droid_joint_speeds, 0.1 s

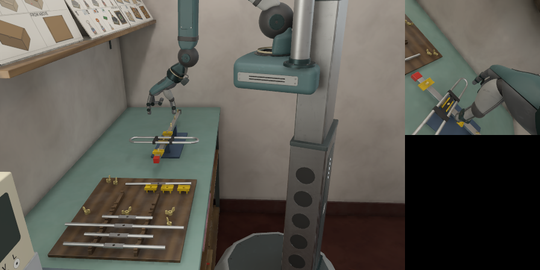R joints -16 40 137 -35 -11, 459 124 210, 5 -10 -99, 91 42 1, 54, tips 16 -1 125, 15 94 126, 6 43 74. Torso joints 792. Base. Camera -258 1147 623, 43 -82 -39, -89 -46 -3

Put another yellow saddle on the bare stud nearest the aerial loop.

[-0.46, 0.32, 0.08, -0.53, -0.54, 0.58, 0.002, 0.027, -0.008, 0.000, -0.018, -0.007, 0.000, 0.000, 0.000, 0.000, 0.000, 0.000, 0.00]
